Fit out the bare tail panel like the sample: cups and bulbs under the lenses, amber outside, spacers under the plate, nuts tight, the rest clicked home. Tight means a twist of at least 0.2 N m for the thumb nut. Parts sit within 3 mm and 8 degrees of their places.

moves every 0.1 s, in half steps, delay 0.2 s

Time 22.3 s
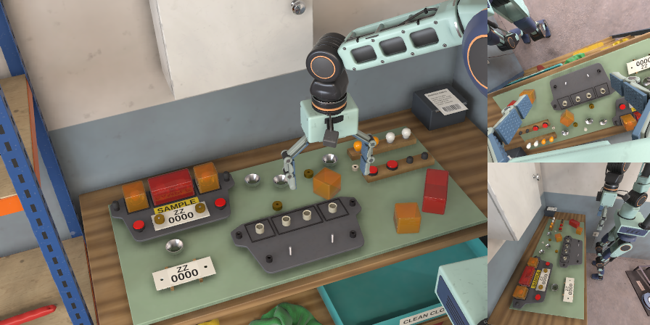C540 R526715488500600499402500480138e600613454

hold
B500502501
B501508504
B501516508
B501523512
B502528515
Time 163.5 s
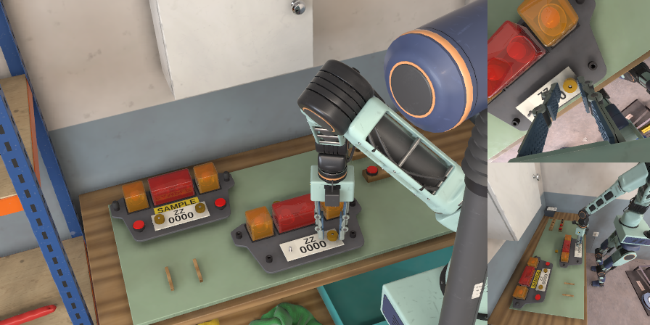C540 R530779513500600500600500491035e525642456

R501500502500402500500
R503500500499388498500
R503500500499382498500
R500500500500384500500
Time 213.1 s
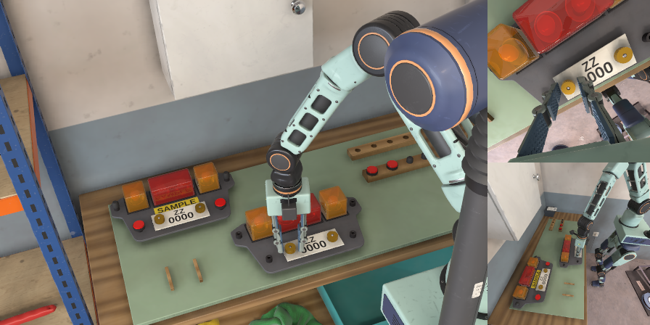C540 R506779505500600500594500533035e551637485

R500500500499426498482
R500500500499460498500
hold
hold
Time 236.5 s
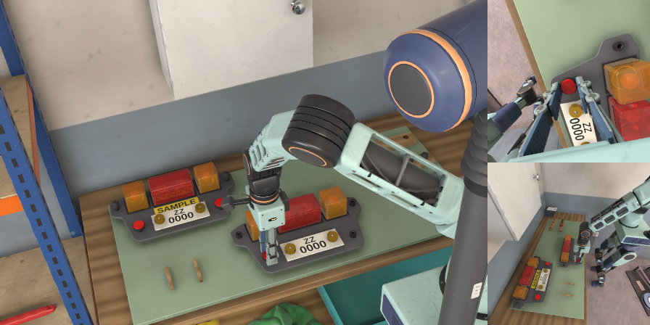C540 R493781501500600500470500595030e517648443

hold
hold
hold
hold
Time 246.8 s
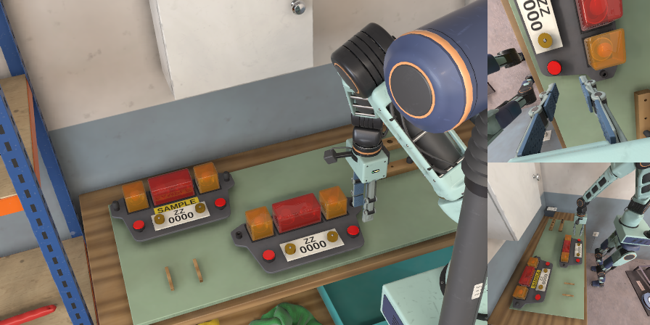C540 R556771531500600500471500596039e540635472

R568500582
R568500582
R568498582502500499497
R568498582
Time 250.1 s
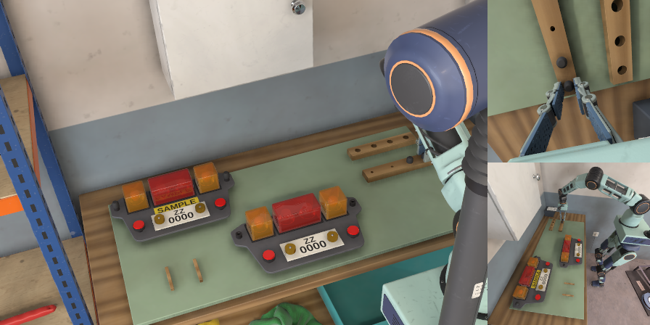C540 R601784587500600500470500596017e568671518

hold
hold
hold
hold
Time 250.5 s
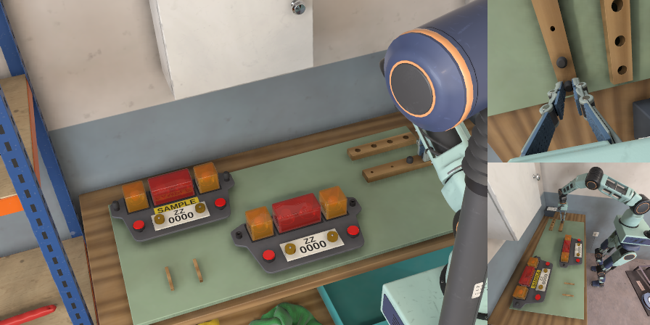C540 R601784587500600500470500596016e568671518

hold
R499478498
R493454495e487476488
R469444476
R444450456
R428458444
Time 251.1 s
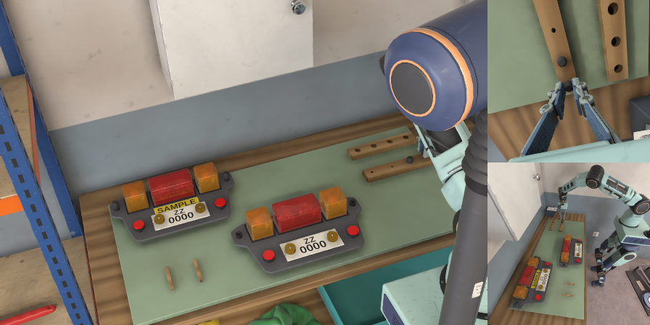C540 R599777585500600500470499595016e564665515

R422470438
R418480436
R417482434
R417482434498502501500e452464438
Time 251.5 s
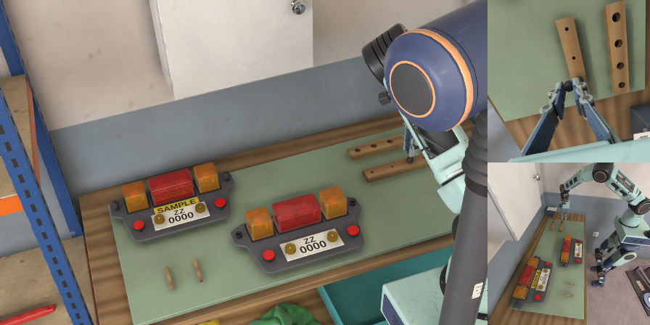C540 R584770573500600501470499595016e553653502

R418482436e454466437
R415482436
R417486437
R417496434
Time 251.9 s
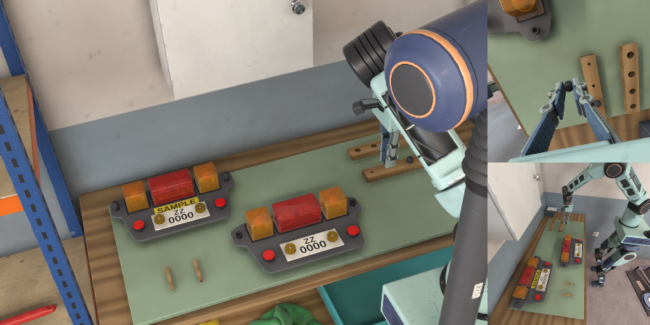C540 R564765557500600501471499596016e543644488

R421506439
R448534461
R477558483
R495556497
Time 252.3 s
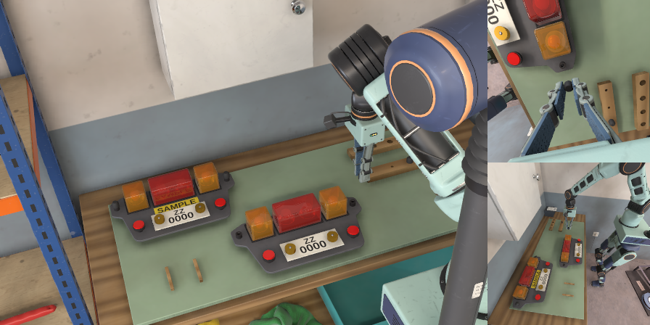C540 R549766545500600501471500596016e536642478

R499538498e492520515
R500518500e495512507
R500508500e498504501
Re501500502
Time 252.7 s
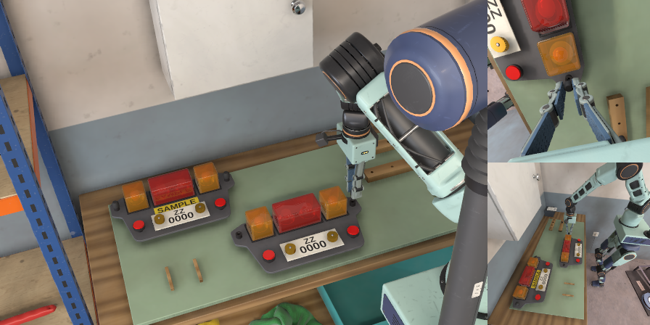C540 R547776544500600500471500596016e534646481

hold
hold
R498504501
R497510503
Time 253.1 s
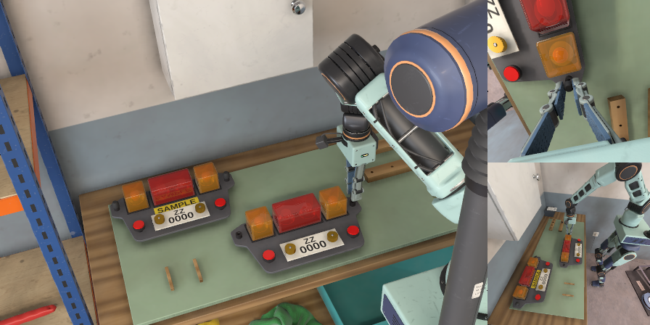C540 R547777544500600500471500596016e534646481

R498516501
R500518500
R500520500
R500522500
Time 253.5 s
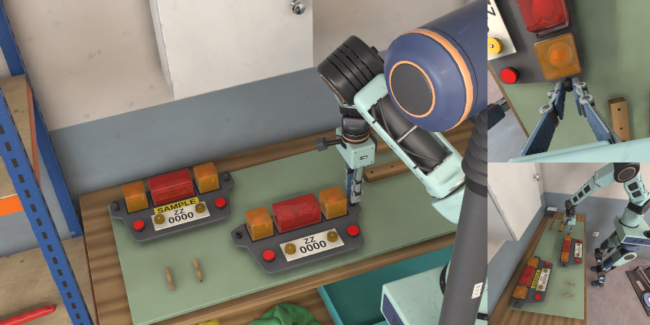C540 R547780544500600500471500596016e534648483

R500522500
R500530500
R500530500
R501530502
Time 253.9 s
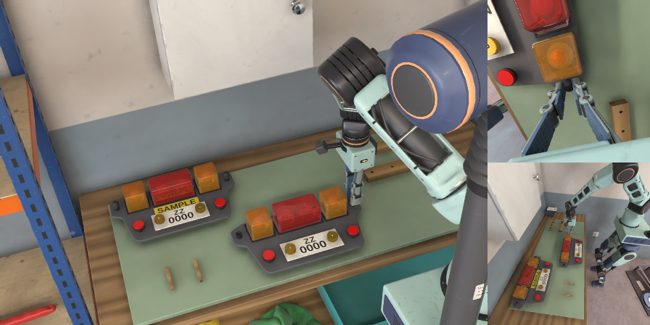C540 R547781544500600500471500596016e534649484

hold
hold
R501514502
R501500502
R501496502500500500500
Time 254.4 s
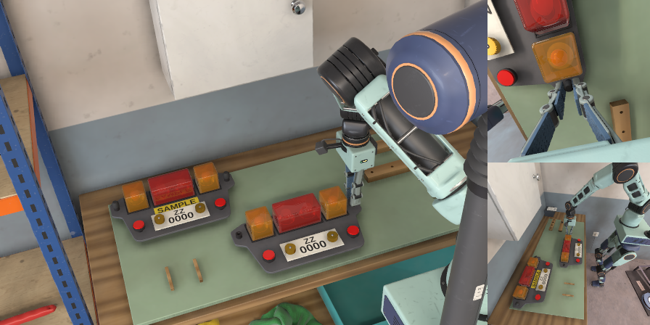C540 R547781544500600500471500596016e534649484

hold
hold
R501496502500500500513
hold
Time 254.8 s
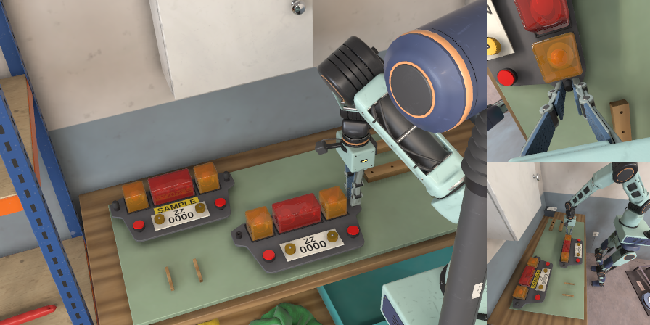C540 R547781544500600500471500596016e534648483

hold
hold
hold
hold
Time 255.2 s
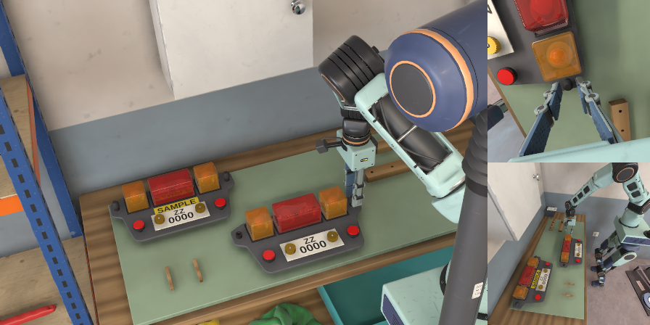C540 R547780544500600500471500596030e534648483

R499478498
R501454502
R512434508e508472475
R524430519
R545454540
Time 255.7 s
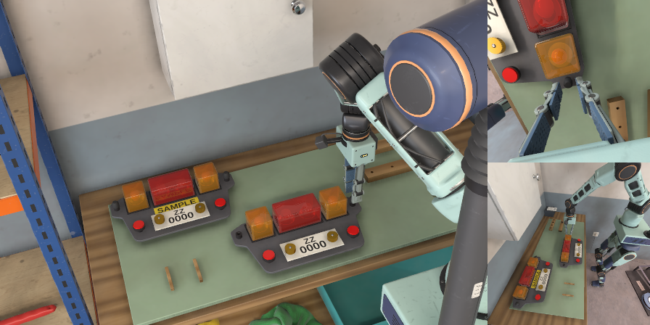C540 R547774545500600500471500596030e536644480

R569484562
R580504571
R580510571
R580510571
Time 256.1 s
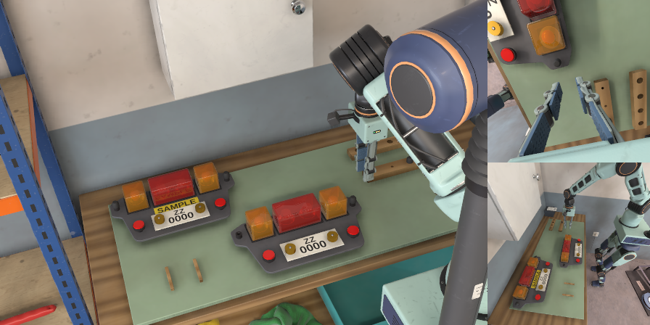C540 R559766555500600500471500596030e542645488

R580512571502500499500
R577516568e538546560
R576520567502500499503
R567524559
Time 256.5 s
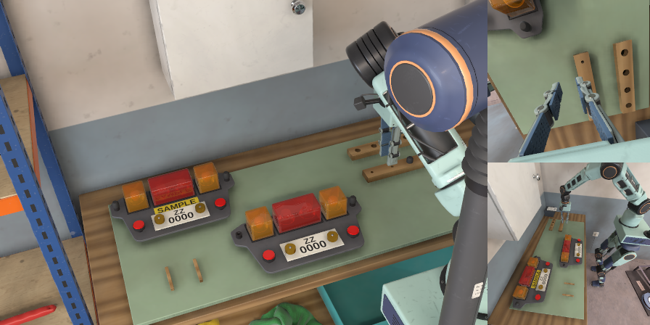C540 R578769573500600499471500596030e551654502

R556528549
R533528529
R515526514
R501516504
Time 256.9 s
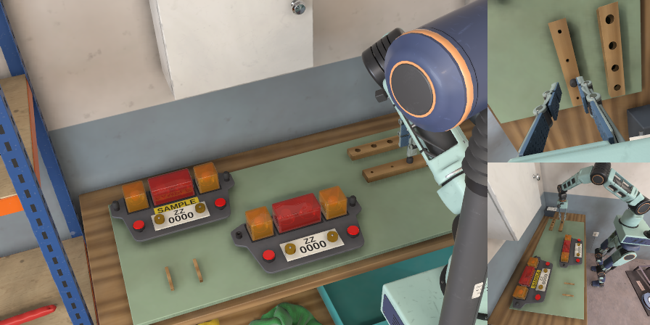C540 R590774583500600499471501596033e560663512

R500508503
hold
hold
hold
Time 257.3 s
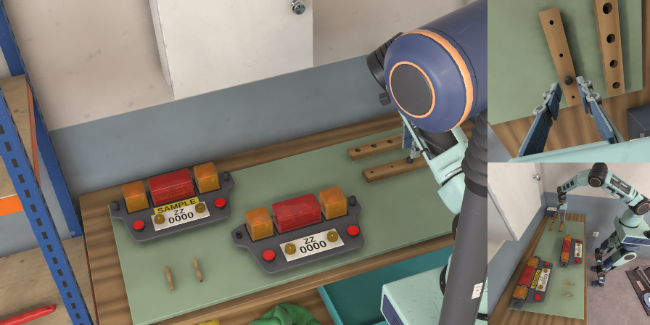C540 R590777584500600500471500596033e560665513

R502516499
R502532499
R502534499
R500524500
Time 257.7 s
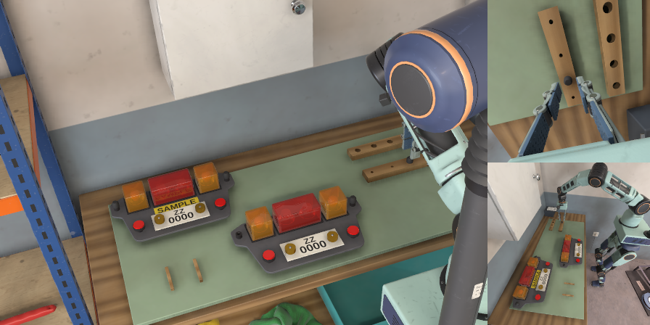C540 R591779583500600500471500596033e560666513

R497516500
R498510501
hold
R500500500
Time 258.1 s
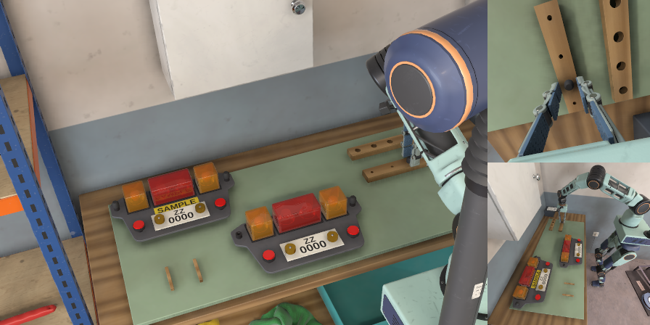C540 R591784584500600500471500596033e560668515

hold
hold
R500500500500500500476
hold
hold
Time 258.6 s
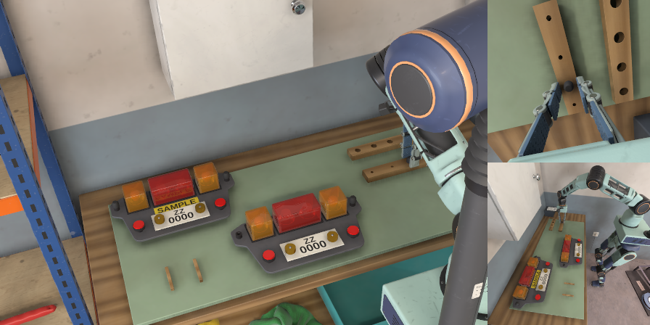C540 R591784583500600500471500596032e560668514

hold
hold
hold
hold
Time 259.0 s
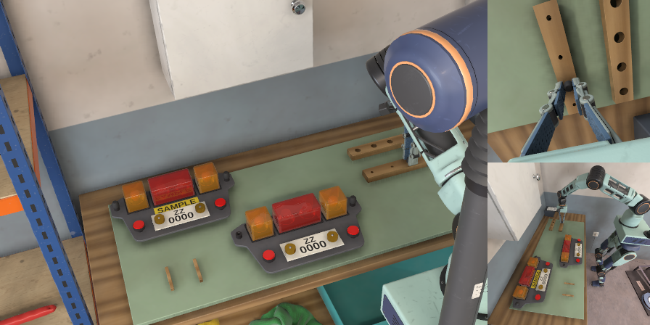C540 R591784583500600500471500596017e560668514

hold
R500478500
R499452498
R485428492e485460476
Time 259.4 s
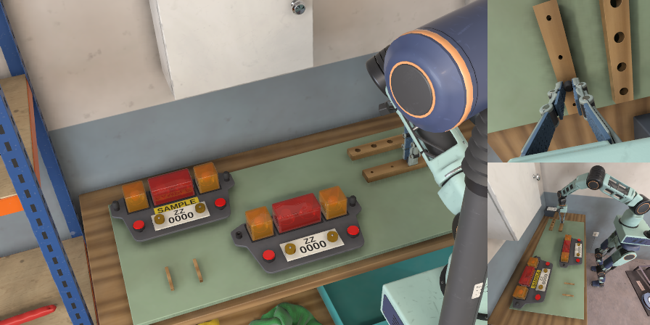C540 R591781584500600501471499596016e560667514

R466420482e473452465
R443430470e461450455
R424450460
R410472454
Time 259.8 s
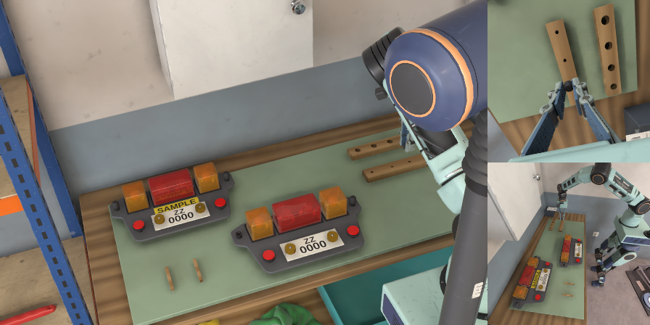C540 R584767580500600501471499596016e555657506

R406488452
R404496450
R407498451498500501500
R409498452e457488450
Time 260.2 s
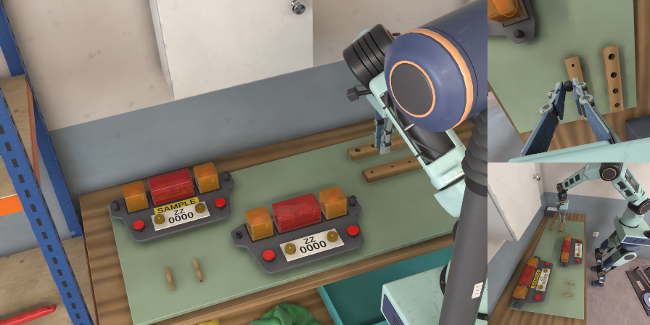C540 R561763568501600501471500596016e544650494

R406498452e457492450
R403498452e460492450
R406498452e463494450
R407500451e467496452
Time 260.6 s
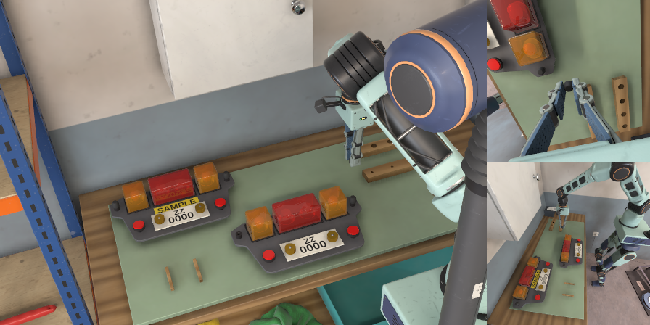C540 R543763558500600500471500596016e535647483

R406500452e469498452
R404498450e469500452
R404498450e469502452
R406498452e471506457
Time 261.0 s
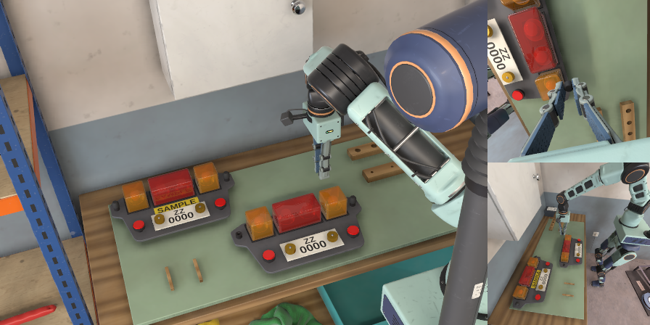C540 R520762546501600500471500596016e528647472

R404500450500500503500e473508457
R407498451e475510458
R404498450
R406500452
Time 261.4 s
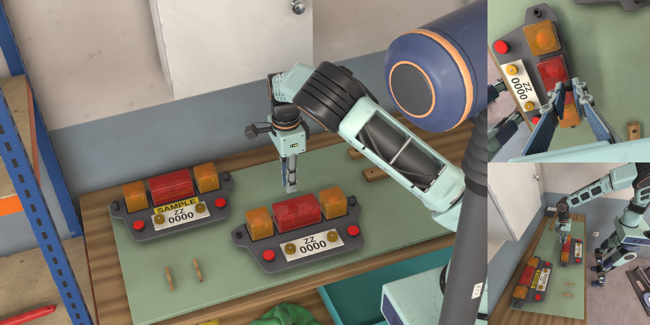C540 R499762535500600500471500596016e521649462

R407504451
R409510452
R413522454
R444546472
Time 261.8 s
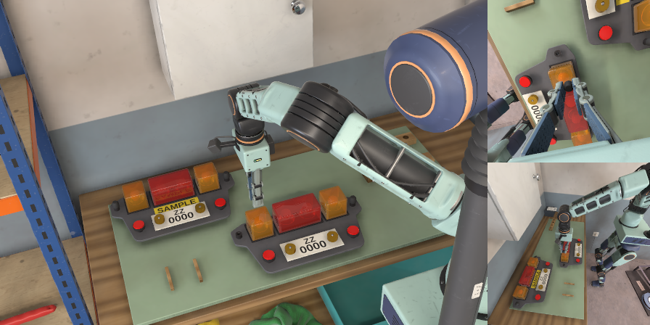C540 R479764525500600500471500596016e516653455

R477562488
R496554498
R498534501e490520504
R500518500
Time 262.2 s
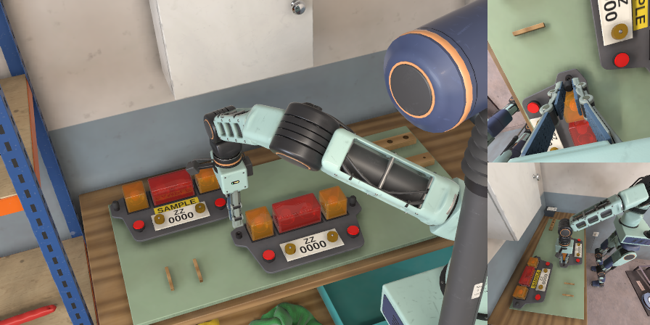C540 R474775522500600500471500596016e511661455

R500508500
hold
hold
R500500500
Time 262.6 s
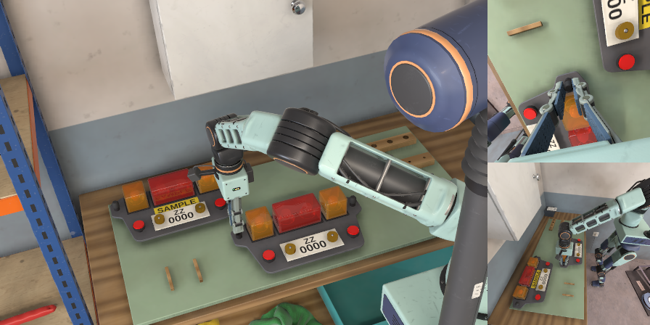C540 R474776522500600500471500596016e511662455

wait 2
R503506500
R507510499
R506514500
R503516500
R500522500
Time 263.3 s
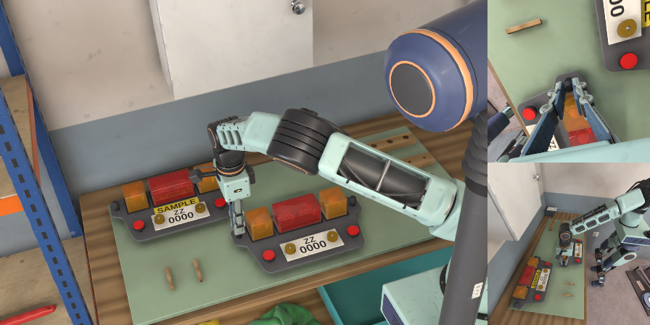C540 R475778522500600500471500596016e510663455

R500522500
R500522500
R500528500
hold
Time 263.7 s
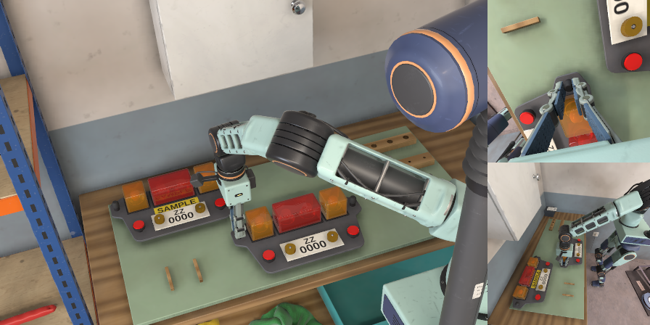C540 R475781522499600500471499596016e510664456

R500528500
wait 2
R500512500
R500500500
R500496500
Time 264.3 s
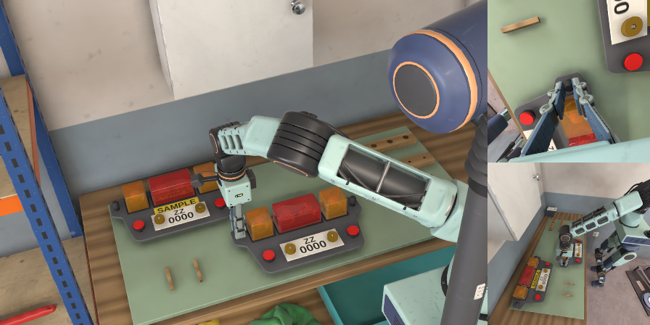C540 R475781522500600500471500596016e510664456

hold
hold
R500496500500500500513
hold
hold
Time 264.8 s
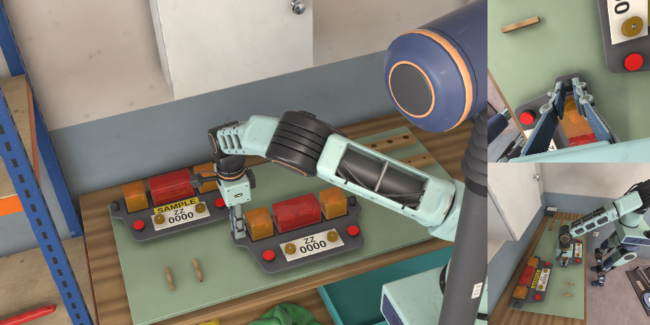C540 R475781522500600500471500596017e510664456

hold
hold
hold
R502482499
R502460499500500500519
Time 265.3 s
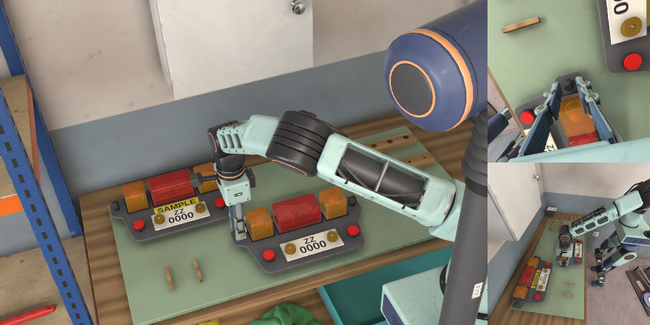C540 R475781522500600500471500596030e510664456

R502438499
R503424495500500500540e516462481
R502414490500500500540e519458476
R504412486500500500540e522456476
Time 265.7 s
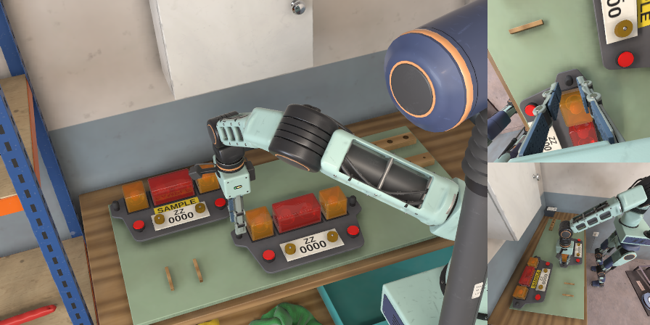C540 R475768521500600500471500596051e513657453

R505412485499500498540
R507418483499500498540
R505438488500500500540
R502462493500500500531
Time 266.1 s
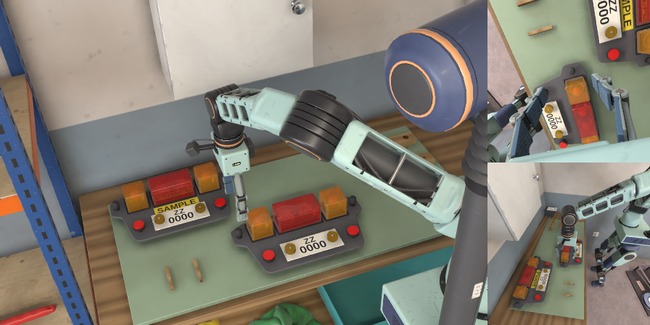C540 R476751518500600500471500596100e519647448

R500484497499500498500
R500496500
hold
hold
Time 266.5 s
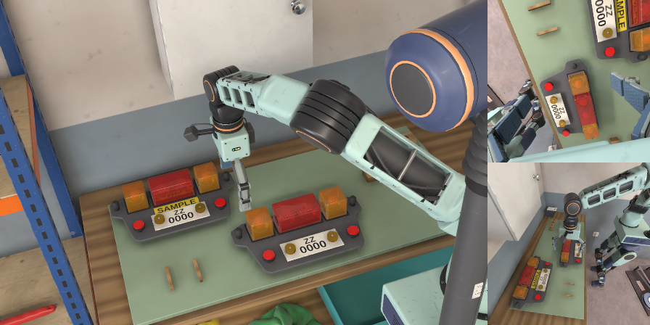C540 R476744517500600500471500596138e520644446

hold
hold
hold
hold
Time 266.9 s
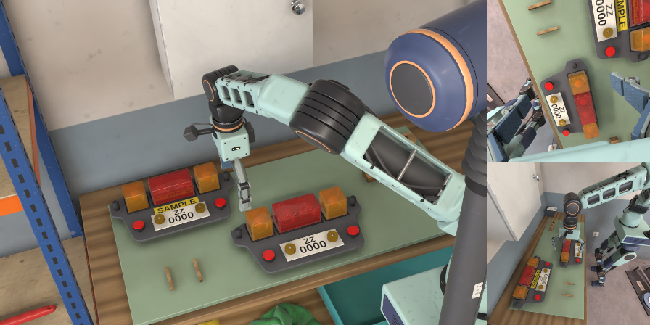C540 R476744517500600500471500596138e520644446

hold
hold
hold
hold
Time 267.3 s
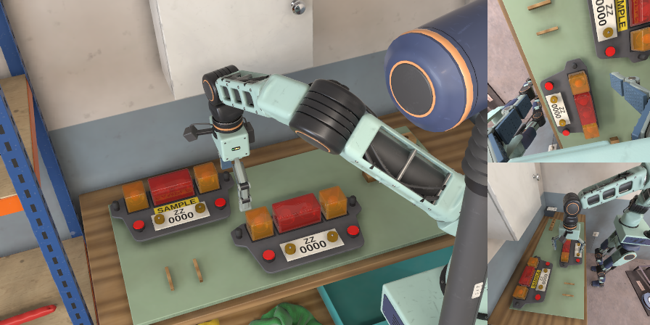C540 R476744517500600500471500596138e520644447

done
